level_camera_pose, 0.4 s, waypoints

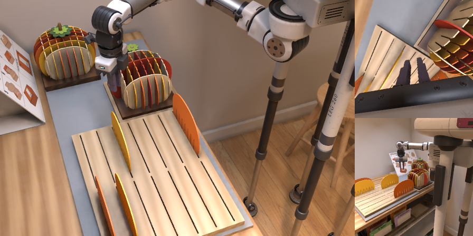R -183 832 1015, 0 100 1, 38 -1 93, 16. Base. Camera 1016, 0 69 72, 100 -1 0
R454708504500600501538499593016 B500500500

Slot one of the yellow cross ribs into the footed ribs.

R453710497501600500575500566021
